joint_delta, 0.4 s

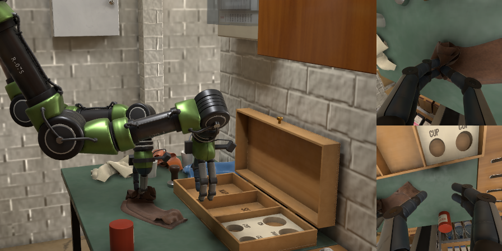R joints 16 19 86 42 -107 93, 571 -291 138, 0 0 -100, -12 -99 0, 48, tips 0 -33 145, 12 32 147, -12 32 147. L joints -32 15 80 13 -89 117, 487 2 56, 3 43 -90, -9 -90 -43, 0, tips 0 10 145, 12 -5 147, -12 -5 147. Torso joints 711. Base. Camera 109 -1396 586, 35 91 -23, 93 -36 0

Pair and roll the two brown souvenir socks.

R500500500500500500499t500500500i500500500m500500500 L427585333379528630500t500475486i500519490m500519490
